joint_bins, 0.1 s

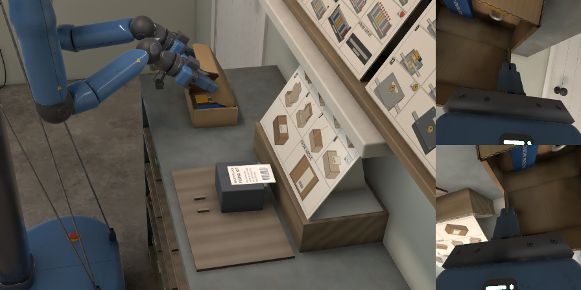R joints -32 -3 108 -34 -60 44, 546 -54 138, 82 -7 -57, 11 99 4, 2. L joints -20 -8 112 -23 -54 32, 547 121 135, 82 4 -58, -9 99 -5, 2. Torso joints 769. Base. Camera 159 -1669 1124, 20 79 -59, 97 -22 3

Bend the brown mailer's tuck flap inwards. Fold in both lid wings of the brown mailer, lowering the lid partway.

123 122 119 99 145 157 0 125 121 119 100 153 157 0 128 128 128 128
